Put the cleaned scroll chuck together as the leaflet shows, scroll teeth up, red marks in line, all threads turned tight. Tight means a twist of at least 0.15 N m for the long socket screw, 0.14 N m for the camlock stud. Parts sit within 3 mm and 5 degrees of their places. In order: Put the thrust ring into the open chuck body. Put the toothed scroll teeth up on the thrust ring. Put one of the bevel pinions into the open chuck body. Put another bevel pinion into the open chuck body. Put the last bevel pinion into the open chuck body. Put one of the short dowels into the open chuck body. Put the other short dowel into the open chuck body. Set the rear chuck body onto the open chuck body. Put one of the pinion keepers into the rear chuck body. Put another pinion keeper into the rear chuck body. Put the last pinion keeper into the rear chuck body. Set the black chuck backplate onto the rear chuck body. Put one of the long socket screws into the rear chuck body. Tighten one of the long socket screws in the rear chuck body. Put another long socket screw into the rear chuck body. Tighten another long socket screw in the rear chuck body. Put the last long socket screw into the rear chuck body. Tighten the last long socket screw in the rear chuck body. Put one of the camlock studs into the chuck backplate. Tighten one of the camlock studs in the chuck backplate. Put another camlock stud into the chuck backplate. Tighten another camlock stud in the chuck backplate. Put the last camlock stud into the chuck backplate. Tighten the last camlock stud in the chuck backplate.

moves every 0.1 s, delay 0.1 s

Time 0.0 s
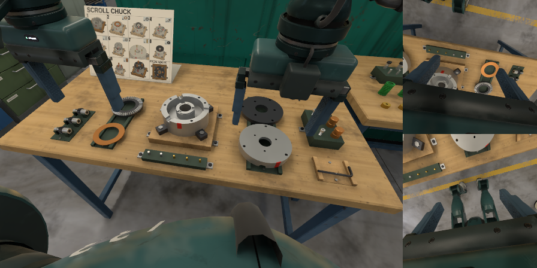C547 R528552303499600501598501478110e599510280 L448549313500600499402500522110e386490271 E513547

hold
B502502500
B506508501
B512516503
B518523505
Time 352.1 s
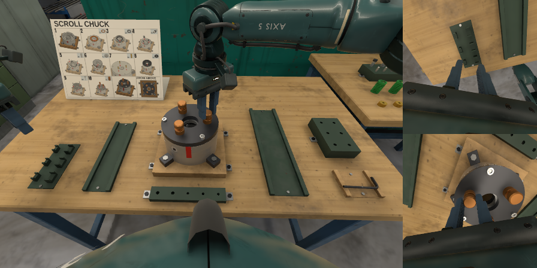C547 R502577341499600500405499469024e569515306 L390578326500600500586500448029e367537256 E502547

R500500500500561499500
R500500500501561499500
R500500500500561499500
R500500500500561499500
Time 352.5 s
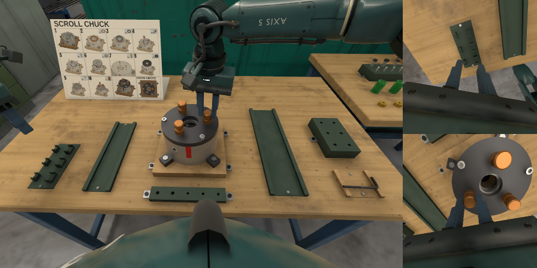C547 R502578341499600500416499554024e568511304 L390578326500600500586500448029e367537256 E502547

R500500500500560499500
R500500500500561499500
R500500500499560499500e492487496
R500500500499557499500
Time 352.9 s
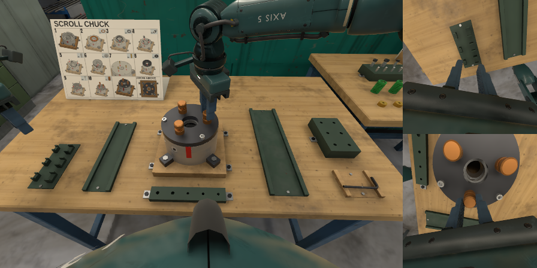C547 R502578341499600500488500599024e566506303 L390578326500600500586500448029e367537256 E502547

R500500500500536499500
R500500500500514499500
hold
hold
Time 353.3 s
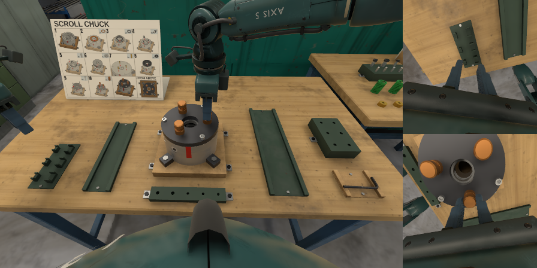C547 R502578341500600500510500599024e564504302 L390578326500600500586500448029e367537256 E502547

R500500500500490500510
R500500500499478500508
R500500500499462500500
R500500500500450500500
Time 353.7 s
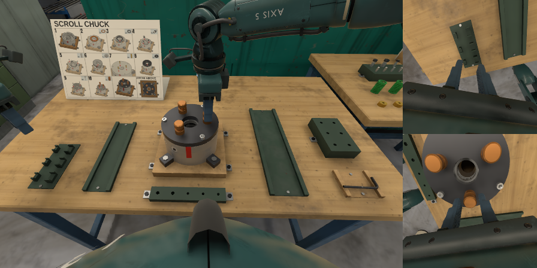C547 R502578341500600500479500598032e565506303 L390578326500600500586500448029e367537256 E502547

R500500500500444501500
R500501499500442501500
R500500500500441500500
R500500500500442500500
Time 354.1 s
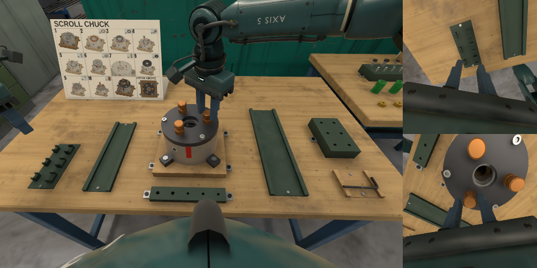C547 R502578341500600500413500549032e567511305 L390578326500600500586500448029e367537256 E502547

R500500500500442500500
R500500500500441501500
R500500500499442501500
R500500500500441500500e500506502
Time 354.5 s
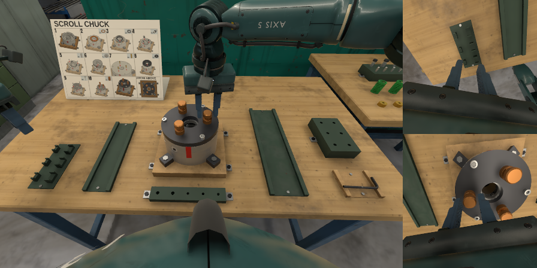C547 R502578341500600500406500467032e569515306 L390578326500600500586500448029e367537256 E502547

R500500500500442500500
R500500500500442500500
R501501500500442501500
R500500500499441501500
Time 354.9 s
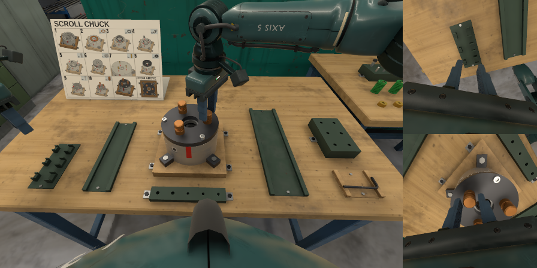C547 R503578341500600500463500407032e569518306 L390578326500600500586500448029e367537256 E502547

R500500500499441500500
R500500500500442500500
R500500500500441501500e502503500
R500500500500441501500
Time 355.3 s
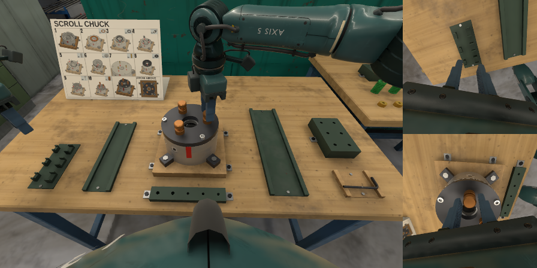C547 R503577341500600500556500417032e570521307 L390578326500600500586500448029e367537256 E502547

R500500500500441500500
R500500500500441500500
R500500500500441500500
R500500500499446500500
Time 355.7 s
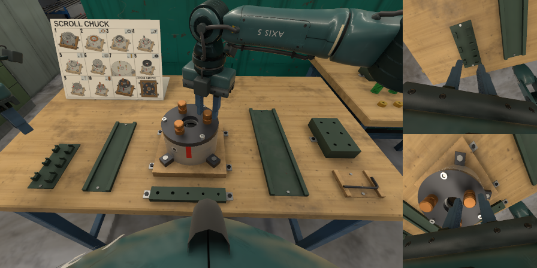C547 R503577341500600500598500478032e570523307 L390578326500600500586500448029e367537256 E502547

R500500500500466500500
R499501500500487500500
hold
R500500500
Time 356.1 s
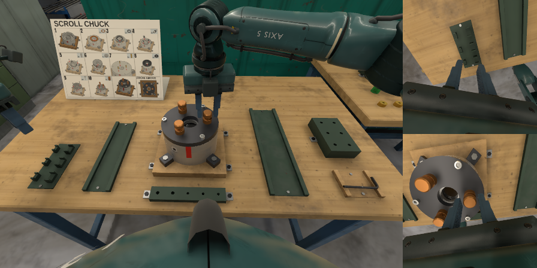C547 R502578341500600500600500508032e570524307 L390578326500600500586500448029e367537256 E502547

R500500500500502500481
R500500500500510500500
R500500500500521500500
R500500500500537500500
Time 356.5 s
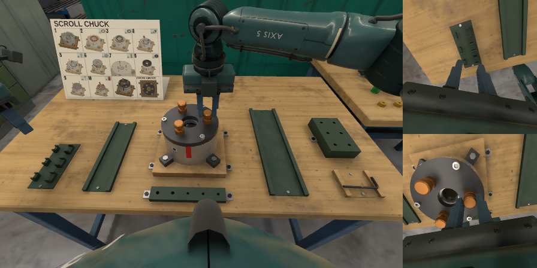C547 R503578341500600500599500486024e570524307 L390578326500600500586500448029e367537256 E502547

R500500500500549500500e500493499
R500500500500555499500
R500500500500558499500
R500500500500558499500
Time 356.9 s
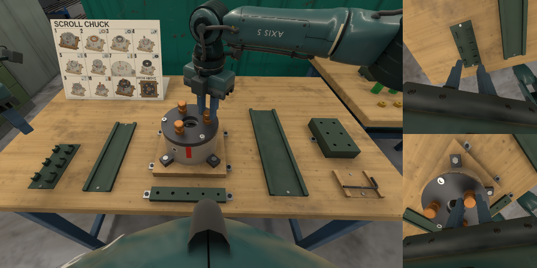C547 R502578341499600500558500419024e570522307 L390578326500600500586500448029e367537256 E502547

R500500500500557499500
R500500500500557499500
R500500500500558499500
R500500500500558499500e498490498
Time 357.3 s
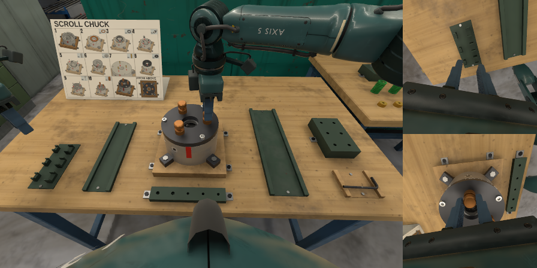C547 R502578341499600500489500401024e569520307 L390578326500600500586500448029e367537256 E502547

R500500500500557499500
R500500500500558499500
R500500500500557499500
R500500499501558499500
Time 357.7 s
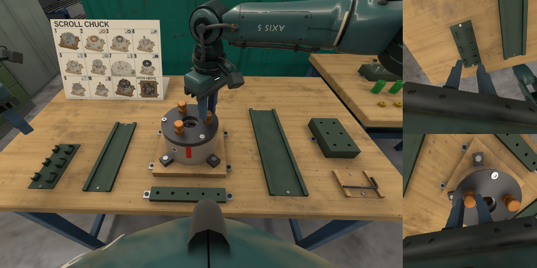C547 R502578341499600500418499442024e569516306 L390578326500600500586500448029e367537256 E502547

R500500499501556499500
R500500499500548499500
R500500499500540499500e496492498
R500500500500498500500
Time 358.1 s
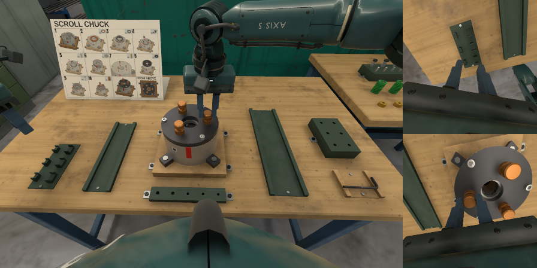C547 R502578341499600501400499509024e568513305 L390578326500600500586500448029e367537256 E502547

hold
hold
hold
hold
R500500500500510500500
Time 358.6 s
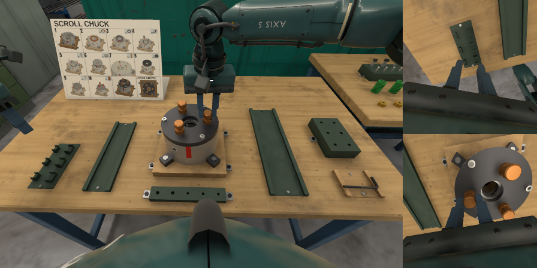C547 R503578341499600500400499495024e568514305 L390578326500600500586500448029e367537256 E502547

R500500500500521500500
R500500500500526500500
R500500500500527500500
R500500500500524500500
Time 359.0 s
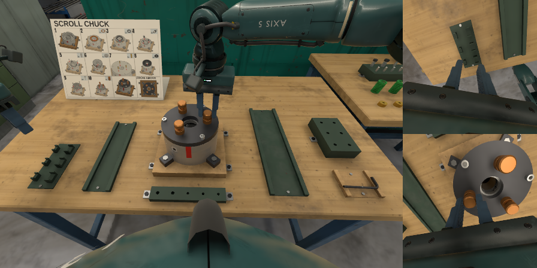C547 R502578341499600500403499523024e568513305 L390578326500600500586500448029e367537256 E502547

R500500500500518499500
R500500500500511499500
R500500501500505500500
hold
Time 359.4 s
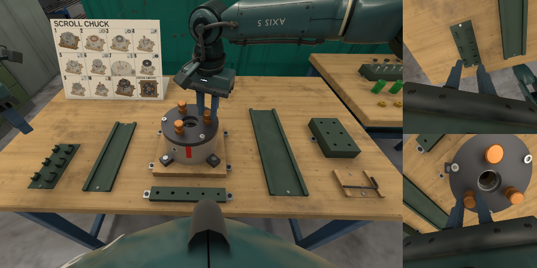C547 R502578341500600500409500542024e568512305 L390578326500600500586500448029e367537256 E502547

hold
R500500500501501500512
hold
hold
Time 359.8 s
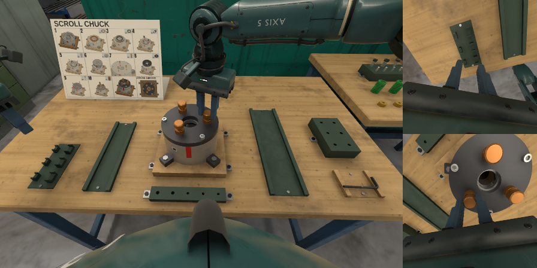C547 R502578341500600501410499543036e568512305 L390578326500600500586500448029e367537256 E502547

hold
R500496500
R500490500
R504484499
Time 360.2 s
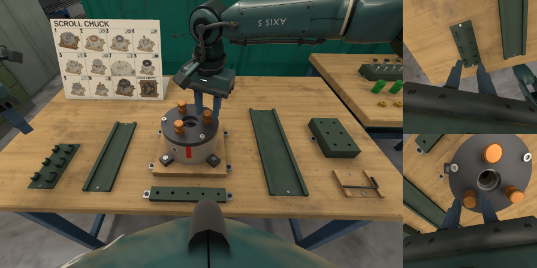C547 R503577341500600501410499543036e568511304 L390578326500600500586500448029e367537256 E502547

R512481496
R526480491
R541481485
R552483481499500500500
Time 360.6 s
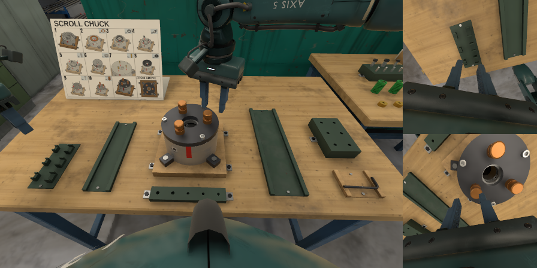C547 R513568337500600501410499544036e579506300 L390578326500600500586500448029e367537256 E502547

R556486480
R558490479499499500500
R559492478
R556495479
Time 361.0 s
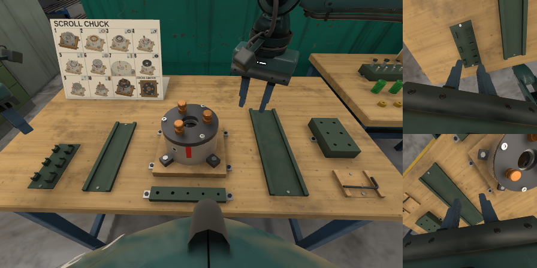C547 R534563329499600501410499543036e601506288 L390578326500600500586500448029e367537256 E502547

R551497482
R539500486e527505474
R525503491
R512503495
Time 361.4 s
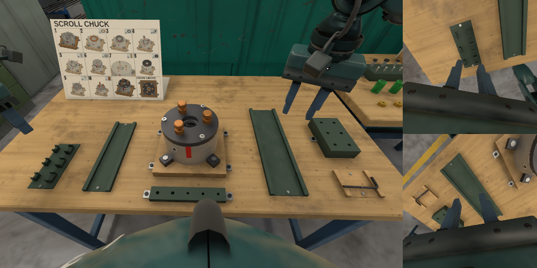C547 R553563323499600501410499543036e614509276 L390578326500600500586500448029e367537256 E502547

R505502498
hold
hold
hold
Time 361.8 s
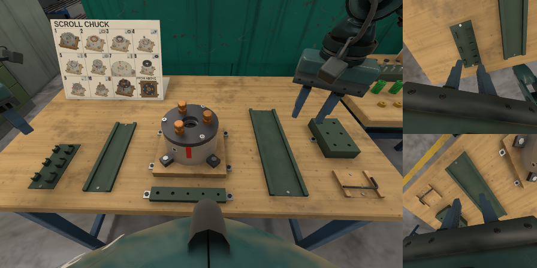C547 R555563322499600500410499543036e615510276 L390578326500600500586500448029e367537256 E502547

hold
hold
hold
hold
